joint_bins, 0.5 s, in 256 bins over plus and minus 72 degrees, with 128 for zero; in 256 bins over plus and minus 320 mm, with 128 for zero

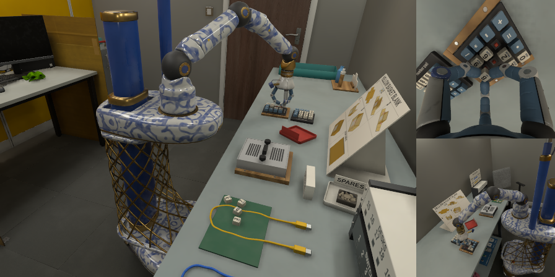R joints -59 54 -17 75 17 54 -70, 434 427 39, 0 0 -100, -31 95 0, 18, tips 0 -18 133, 14 7 133, -16 8 132. Torso joints 548. Base. Camera 492 -889 521, -28 83 -48, 94 33 2

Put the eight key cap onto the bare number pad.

129 129 130 129 128 125 125 6 128 128 128 128 128 128 128 128 128 128 128 128 128
